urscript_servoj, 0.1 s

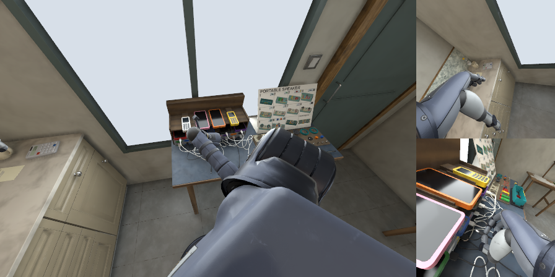R joints 6 13 13 87 -32 -99 120, 408 -518 77, 22 -26 -94, -69 -73 4, 0, tips 19 36 106, 19 54 108, 7 45 63, -10 43 56, -22 42 51. L joints 84 15 -50 88 45 -108 51, 608 60 520, 0 0 -100, -100 0 0, 96, tips 15 12 123, 21 -106 124, 4 -106 125, -13 -107 122, -28 -104 102. Torso joints 909. Base. Head -53 50. Camera 97 -61 756, 39 -51 -76, -79 -61 0
servoj([0.1128, 0.2326, 0.2308, 1.5269, -0.5632, -1.7363, 2.0901]) # right
rq_move(255) # right
set_thumb([0.019, 0.036, 0.106]) # right
set_index([0.019, 0.054, 0.108]) # right
set_middle([0.007, 0.045, 0.063]) # right
set_ring([-0.010, 0.043, 0.056]) # right
set_little([-0.022, 0.042, 0.051]) # right
servoj([1.4664, 0.2668, -0.8798, 1.5402, 0.7938, -1.8838, 0.8829]) # left
rq_move(0) # left
set_thumb([0.015, 0.012, 0.123]) # left
set_index([0.021, -0.106, 0.124]) # left
set_middle([0.004, -0.106, 0.125]) # left
set_ring([-0.013, -0.107, 0.122]) # left
set_little([-0.028, -0.104, 0.102]) # left
set_torso([0.909])
set_base([0.000, 0.000, 0.0000])
set_head([-0.9172, 0.8679])

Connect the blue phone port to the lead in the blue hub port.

servoj([0.1334, 0.2586, 0.2294, 1.4924, -0.5328, -1.7158, 2.0360]) # right
set_thumb([0.020, 0.042, 0.103]) # right
set_index([0.020, 0.050, 0.106]) # right
set_ring([-0.010, 0.043, 0.055]) # right
set_little([-0.021, 0.041, 0.051]) # right
servoj([1.4669, 0.2649, -0.8808, 1.5375, 0.7930, -1.8829, 0.8825]) # left
set_base([0.000, 0.000, -0.0002])
